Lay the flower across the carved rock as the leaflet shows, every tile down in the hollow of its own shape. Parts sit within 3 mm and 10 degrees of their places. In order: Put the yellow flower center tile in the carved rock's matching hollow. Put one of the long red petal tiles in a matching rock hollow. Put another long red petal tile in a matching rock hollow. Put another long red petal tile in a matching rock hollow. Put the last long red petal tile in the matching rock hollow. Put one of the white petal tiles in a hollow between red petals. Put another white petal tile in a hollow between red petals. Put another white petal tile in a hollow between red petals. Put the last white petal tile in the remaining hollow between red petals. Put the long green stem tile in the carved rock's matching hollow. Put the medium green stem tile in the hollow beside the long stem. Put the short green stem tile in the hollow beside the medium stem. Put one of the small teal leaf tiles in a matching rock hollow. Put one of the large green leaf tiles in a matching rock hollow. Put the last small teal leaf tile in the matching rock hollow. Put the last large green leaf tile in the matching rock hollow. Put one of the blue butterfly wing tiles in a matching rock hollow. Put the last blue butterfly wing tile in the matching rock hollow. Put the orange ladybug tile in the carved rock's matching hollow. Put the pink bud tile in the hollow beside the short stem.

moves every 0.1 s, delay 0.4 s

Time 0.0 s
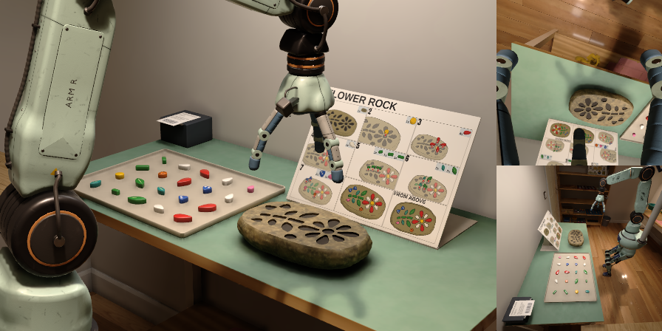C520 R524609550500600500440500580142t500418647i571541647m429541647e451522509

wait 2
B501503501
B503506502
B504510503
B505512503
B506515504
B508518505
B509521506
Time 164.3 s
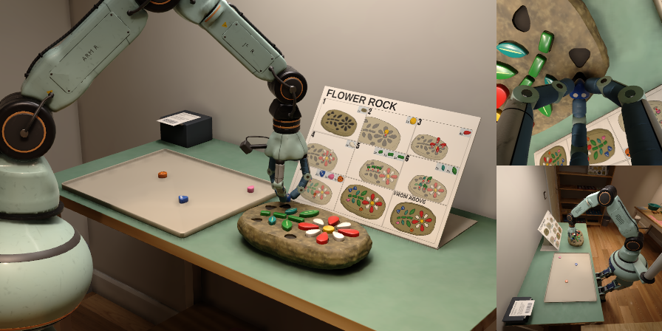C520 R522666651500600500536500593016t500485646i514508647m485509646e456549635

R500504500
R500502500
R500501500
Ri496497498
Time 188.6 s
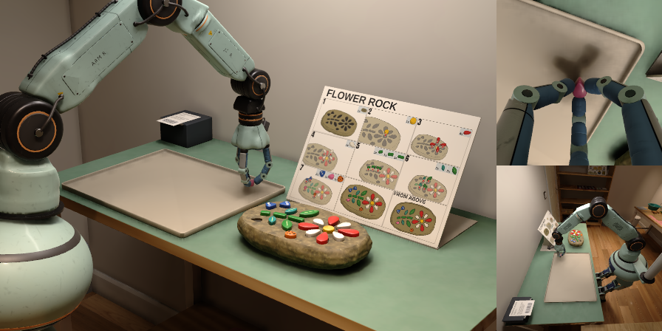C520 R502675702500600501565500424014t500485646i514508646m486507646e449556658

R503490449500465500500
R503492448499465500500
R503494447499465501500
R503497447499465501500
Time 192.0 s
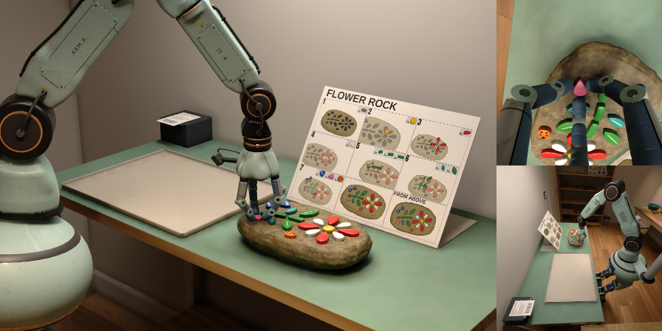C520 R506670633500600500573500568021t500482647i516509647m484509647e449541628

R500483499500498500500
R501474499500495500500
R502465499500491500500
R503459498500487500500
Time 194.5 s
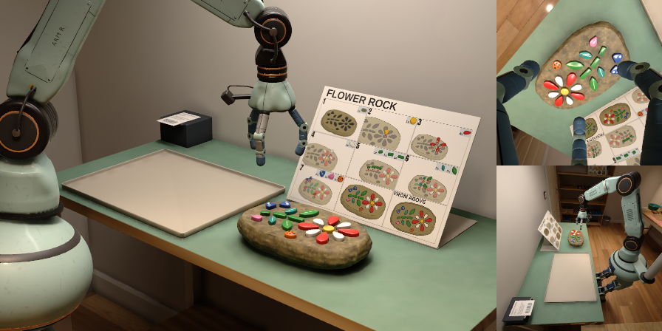C520 R513631626500600500539500592111t500435648i555532648m446532648e435530623

hold
hold
hold
hold
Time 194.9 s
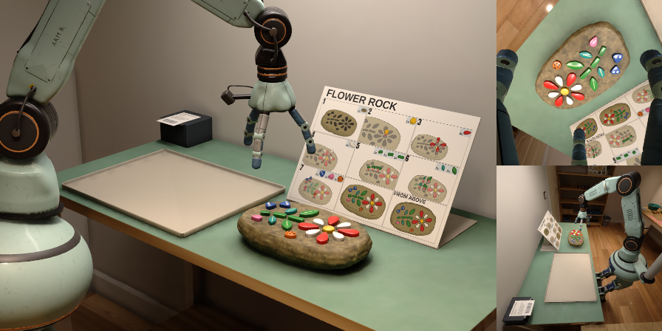C520 R513631626500600500539500592142t500418647i570541647m429541647e435530623

hold
hold
hold
hold
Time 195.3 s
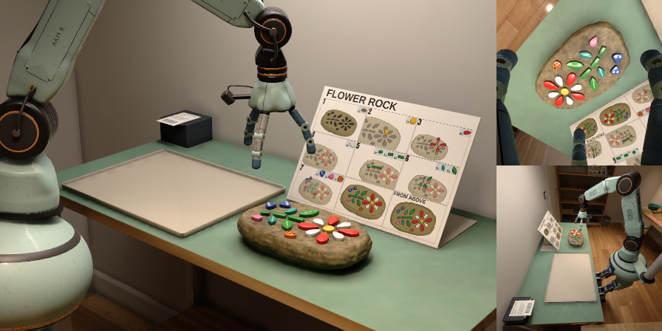C520 R513631626500600500539500592142t500418646i571541647m429541646e435530623

hold
hold
hold
hold
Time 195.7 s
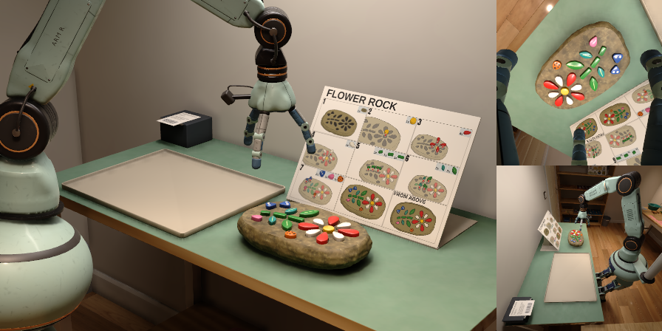C520 R513631626500600500539500592142t500418646i571541647m429541646e435530623

done
